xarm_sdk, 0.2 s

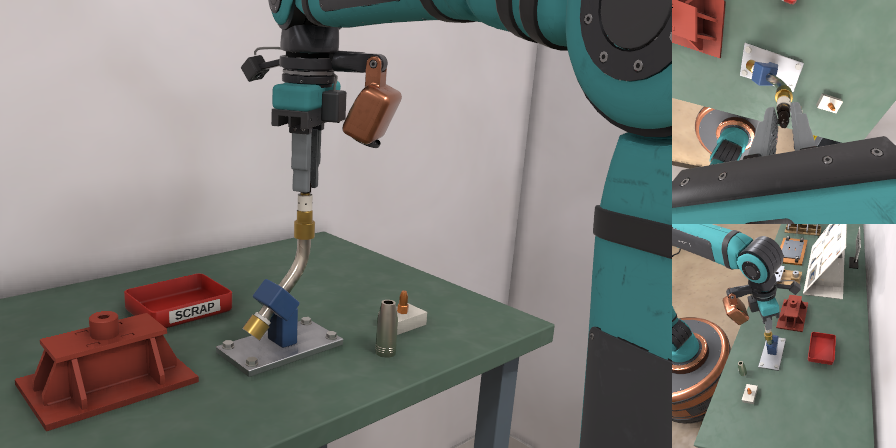R 632 -112 1025, 0 0 -100, 59 -81 0, 18. Camera -84 340 1222, 78 -55 -29, -56 -82 3
arm.set_servo_cartesian([632.0, -111.6, 1024.9, -179.8, -0.2, 35.9])
arm.set_gripper_position(137)

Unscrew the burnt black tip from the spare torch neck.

arm.set_servo_cartesian([631.5, -111.9, 1024.8, -179.8, -0.2, 36.0])
arm.set_gripper_position(0)
